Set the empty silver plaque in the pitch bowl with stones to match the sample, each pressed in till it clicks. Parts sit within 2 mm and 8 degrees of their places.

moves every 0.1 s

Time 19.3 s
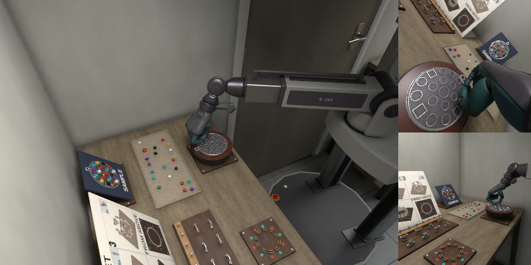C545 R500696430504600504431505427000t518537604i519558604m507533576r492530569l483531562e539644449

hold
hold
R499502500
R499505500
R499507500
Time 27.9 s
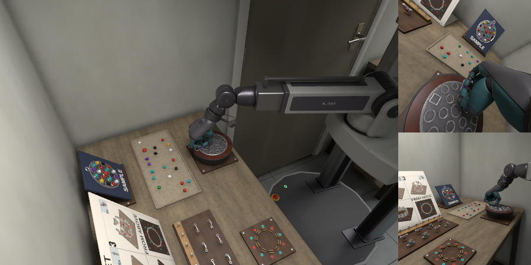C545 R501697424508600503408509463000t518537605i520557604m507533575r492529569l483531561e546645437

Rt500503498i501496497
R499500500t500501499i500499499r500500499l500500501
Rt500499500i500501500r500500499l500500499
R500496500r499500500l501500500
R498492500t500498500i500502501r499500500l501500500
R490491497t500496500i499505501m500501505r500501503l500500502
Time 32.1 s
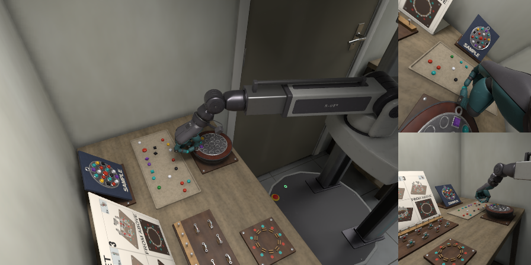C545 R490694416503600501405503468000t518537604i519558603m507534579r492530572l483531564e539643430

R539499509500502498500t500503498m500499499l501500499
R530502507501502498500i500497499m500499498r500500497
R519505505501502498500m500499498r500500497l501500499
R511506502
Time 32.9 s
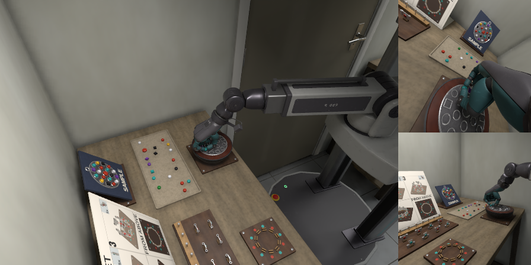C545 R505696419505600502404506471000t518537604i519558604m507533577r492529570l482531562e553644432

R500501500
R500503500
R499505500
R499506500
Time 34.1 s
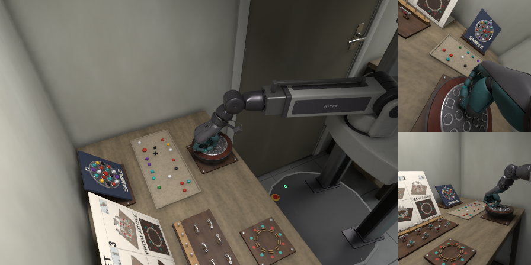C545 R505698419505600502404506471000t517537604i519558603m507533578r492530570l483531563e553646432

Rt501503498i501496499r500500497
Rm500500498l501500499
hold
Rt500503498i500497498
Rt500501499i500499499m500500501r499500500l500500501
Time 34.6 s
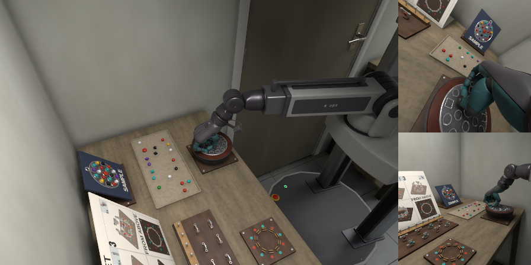C545 R505697419506600502404506471000t518537604i519558604m507533576r492529569l483531561e553645432

Rt500499500i500501500r500500501
R500496500
R499493499t500498500i500502500
R494491492t500496501i499504501m500501503r500501503l500500504
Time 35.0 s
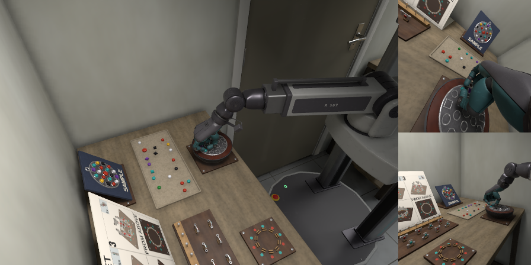C545 R505695419505600502404506471000t518535604i519559604m507533577r492529570l482531562e553644432

R489492482t500497500m500501505l500501506
R483496471m500501506r500501503
R478500464499500501500m500501505r499501503l500502505
R475506459499500502500r499501503l500501502
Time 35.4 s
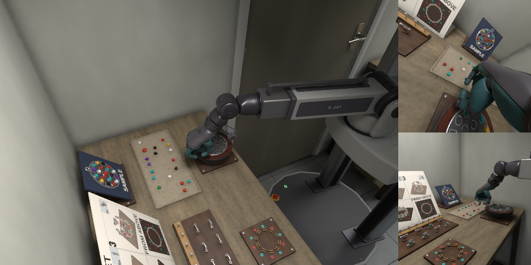C545 R497694406505600502404505471001t518533604i518562605m507534583r492531575l482532568e546642422

R475511457499500502500m499501503r499501503l500501502
R476516458499500502500m499501503r500500502l501501502
R478521462499500502500m500501502
R483524472499500502500m500501501
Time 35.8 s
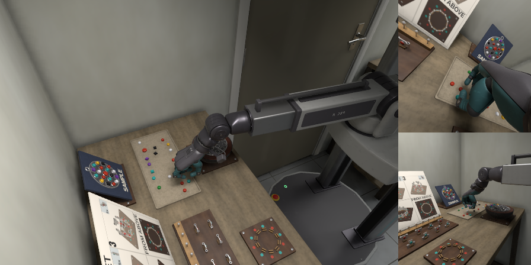C545 R489700390503600501404503471001t518533604i518562605m506535586r491531578l482532570e537648408

R488525481499500502500l500500501
R494521490
R498515497
R499507500500500501500
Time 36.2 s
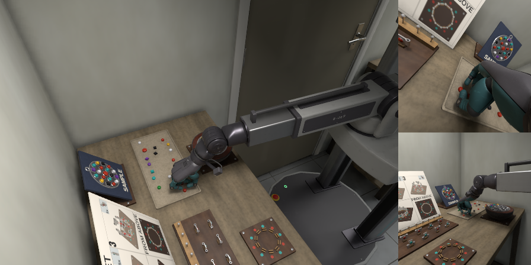C545 R486709384501600500404501471002t518533604i518562605m506536586r491531578l482532570e534656403

hold
hold
R500500501
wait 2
R500506499t500504500i501496499
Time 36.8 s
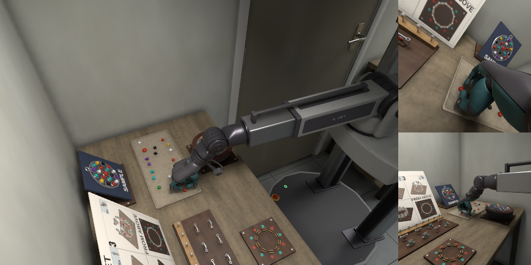C545 R486709384501600501404501471002t518533604i518562605m506536586r491531578l482532570e535656403

R500511498t500505500i501495499
R500508498i501495499
Rt500503500i501495499
Rt500499499i500498499
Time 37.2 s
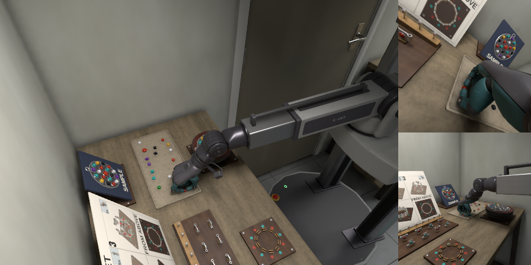C545 R486712384501600501404501471000t517536605i519558604m506536586r491531578l482532570e535659402

Rt500501498i500497498m500499497r500499496l501500497
Rm500498496l502499496
Rt500504498i500497498m500498496r500499496
Rm500498496r500499496l501499496
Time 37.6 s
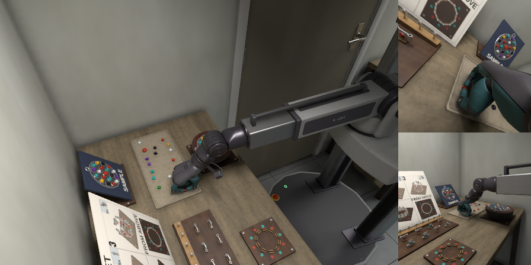C545 R486712384501600501404501471000t517536604i519557604m506535583r491531575l483532567e535659402

Rm500498496r500499496
Rm500499496r500499496l501500497
R499498501r500499496l501500498
R499494501m500500497r500500496
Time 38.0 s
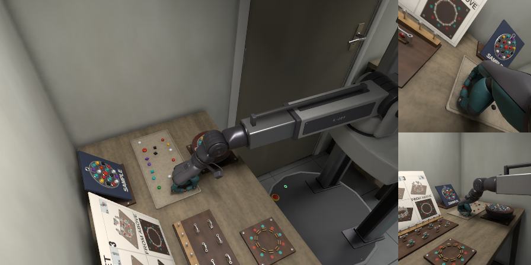C545 R486712384501600501404501471000t517536604i519558604m506533579r492529571l483531562e535658403

R500489503
R503482508
R506477515500500499500
R511474525
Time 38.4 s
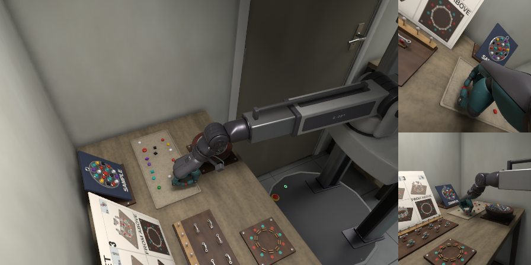C545 R487704387501600501404501471000t517536604i519558604m506533577r492529569l483531561e536652405

R515474534500500498500
R517477542
R519482545
R520486547501500499500
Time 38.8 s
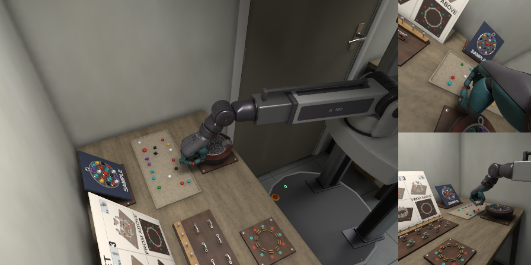C545 R493695401502600500404502471000t517536604i519558604m506533577r492529569l483531561e544644420

R520489547501500498500
R519494547
R518499545501500498500
R516505538
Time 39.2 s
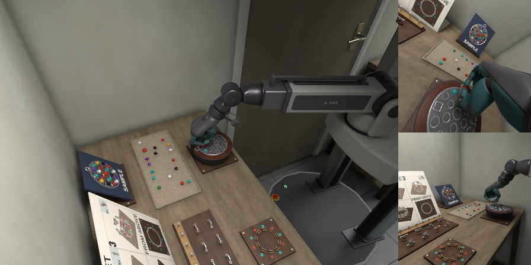C545 R503691424504600501404504471000t517536604i519558604m506533577r492529569l483531561e551641436

R512509529501500498500
R507511518
R502510508
R500506503
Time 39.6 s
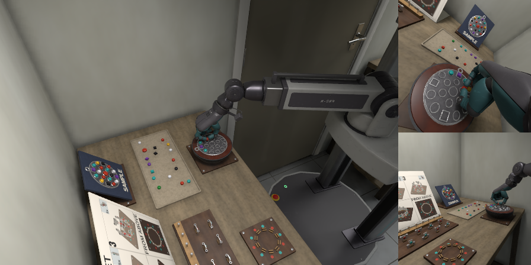C545 R507695432505600501404506471000t517536604i519558604m506533577r492529569l483531561e554644442

hold
hold
hold
R499502500
R499504500
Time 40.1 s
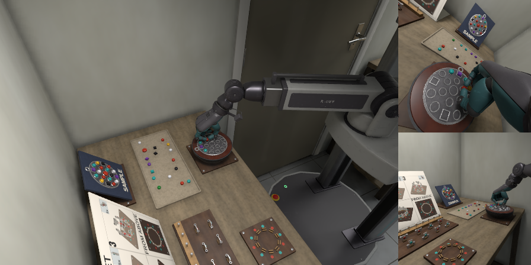C545 R507696432506600502404506471000t517536604i519558604m506533577r492529569l483531561e554644442

R500506500
R500508500
R499510500
R499512500
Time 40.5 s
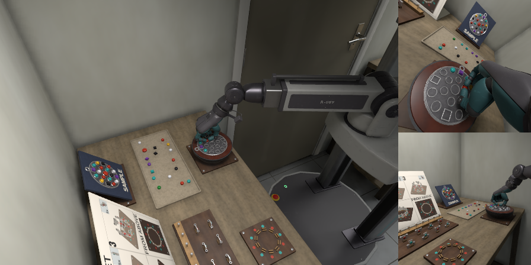C545 R507698432505600502404506471000t517537604i519558603m506533577r492529569l483531561e554646442

R499512500
R499510500
R499503500
R499497499
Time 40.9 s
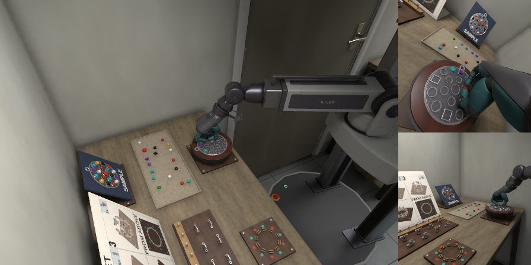C545 R507698433505600501404505471000t518537603i519558602m506533577r492529569l483531561e554646443

R499496500
R500497500
hold
Ri501495497m500500499r500500498
Ri501496498
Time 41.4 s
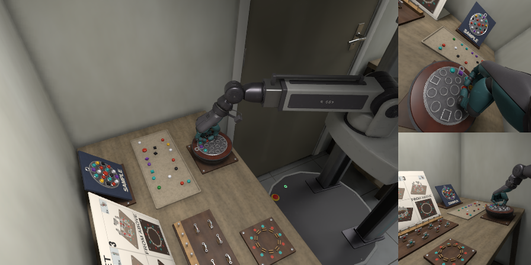C545 R507697432506600502404506471000t517537604i519558604m506533576r492529569l483531561e554645442

R499500500t500501499i500499499r500500499
Rt500499500i500501500m500500501r500500501
R499496500m500500501r499500500
R498492500t500498500i500502500r499500500
R489491501t500496501i499504501m500501503r500501502l500500502
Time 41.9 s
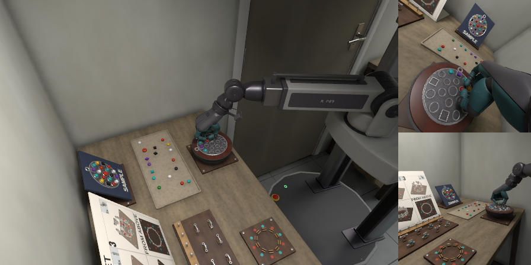C545 R507696432506600502404506471000t517536604i519559604m507533576r492529570l483531561e554644442

R478492502t500497500i499504501r500501503l499501506
R465495503m500501503r500501503
R455498504500501501500m500501503r500501503l500501506
R449502505500501502500m500501503r500501503
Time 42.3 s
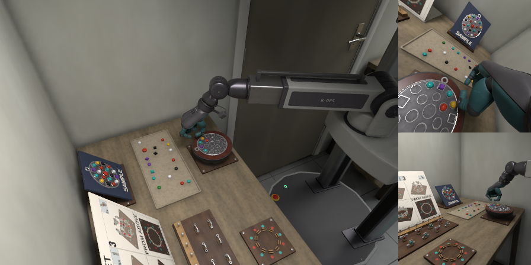C545 R493693433506600502404506472001t517533604i518563605m507534580r492531574l482531567e541642443

R447505505499501502500m500501503r500501503
R446508505499501502500m500501503l500501502
R447511504500501502500m500501503l500501502
R449516504500501502500m500501503
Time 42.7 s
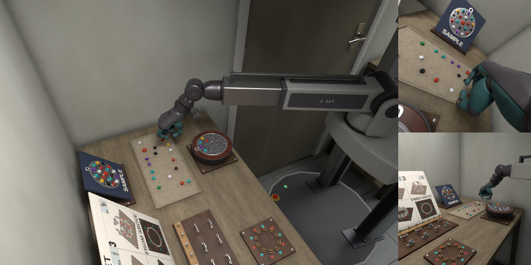C545 R468697435504600501404504473002t517533604i518563605m507535584r492532578l482532570e519645445

R453520504500501502500m500501503
R463522504500501503500
R475524502r500499500
R486520501500501502500
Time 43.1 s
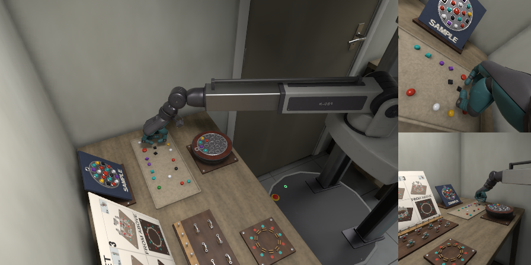C545 R453706436502600501403502474002t517533604i518563605m507536586r492531578l482532570e504653446

R494515500
R499508500
hold
hold
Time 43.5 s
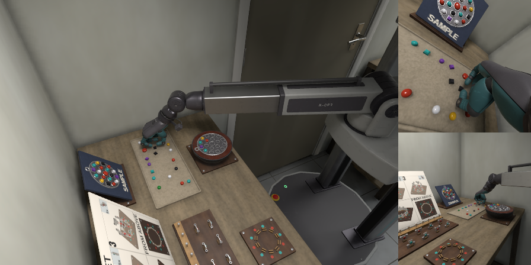C545 R453709436501600501403501475002t517533604i518563605m507536586r492531578l482532570e503657446

R500505499t500504500i501496499
R501510497500499500500t500505500i501495499
R501508497i501495499
R500503499i500495499
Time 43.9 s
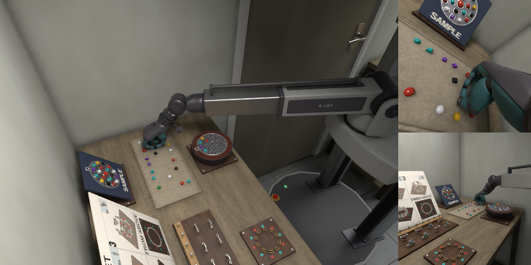C545 R453712436500600501404501474000t517537604i519558604m507536586r492531578l482532570e503659446

Rt500499500i500499500
Rt500500498i500498498m500500498r500500498l501500499
Ri501498498m500498496r500499496l501499496
Rt501503498i501496498m500498496
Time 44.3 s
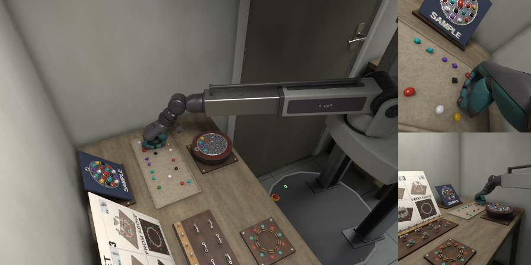C545 R453712436501600501404501474000t517536603i519557603m507535585r492531577l482532569e503659446

Rm500498496r500499496l501499496
Rt500503499i500497499m500498496r500499496l501499496
Rm500499496r500499496
Rm500499496r500499496l501500497
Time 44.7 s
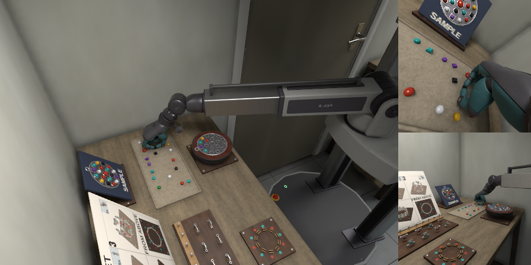C545 R453712436501600501404501474000t518537604i519557604m507533579r492529571l483530563e503659446

Rr500500496
hold
Rm500500498r500500497
hold
R500499500
R500494500
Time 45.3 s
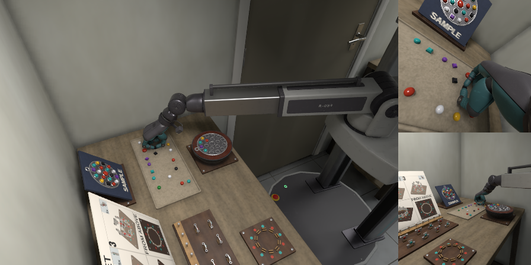C545 R453712436501600501404501474000t518537604i519557604m507533576r492529569l483531561e503659446

R501488500
R506480500500499499500
R513474501500498499500
R525472502500497498500
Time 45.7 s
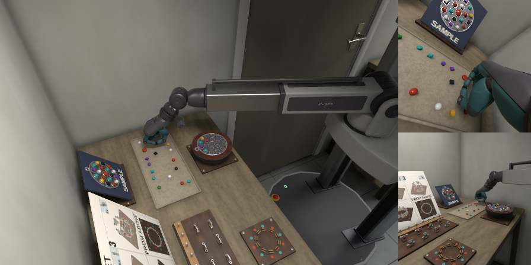C545 R456704436501600501404501472000t518537604i519557604m507533576r492529569l483531561e506652446

R537473502500497498500
R545477502501498498500
R549483503501498498500
R552490503500497498500
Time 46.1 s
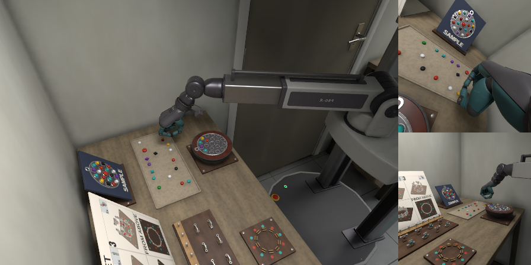C545 R474694437503600502405504469000t518537604i519557604m507533576r492529569l483531561e523643447

R552495503500497497500
R551498503501498497500
R549501503501498498500
R542505502500497497500
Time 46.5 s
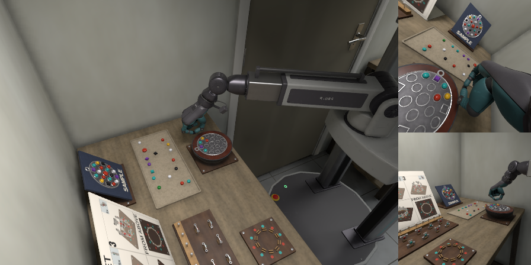C545 R493693438505600503406506466000t518537604i519557604m507533576r492529569l483531561e543641448

R533507502500497497500
R521508502
R512507501
R504504500
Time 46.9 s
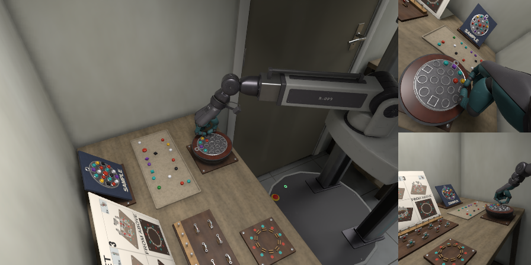C545 R507696439507600503407508463000t518537604i519557604m507533576r492529569l483531561e552643449

hold
R499501500
hold
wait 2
R500502500
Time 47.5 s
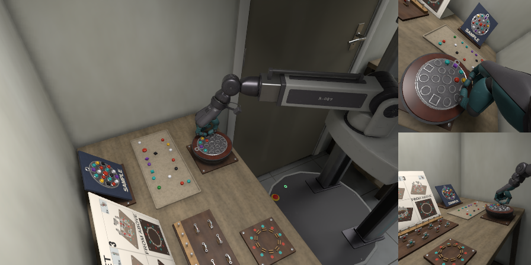C545 R507696439508600503407508463000t518537604i519557604m507533576r492529569l483531561e552644449

R500504500
R499506500
R499507500
R499509500
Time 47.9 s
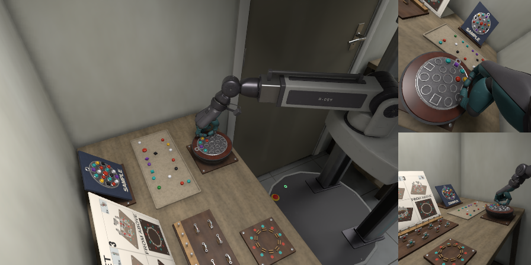C545 R507698439507600503407508463000t518537604i519557604m507533576r492529569l483531561e552645449

R500513500
R500512500
R500510500
R499504500
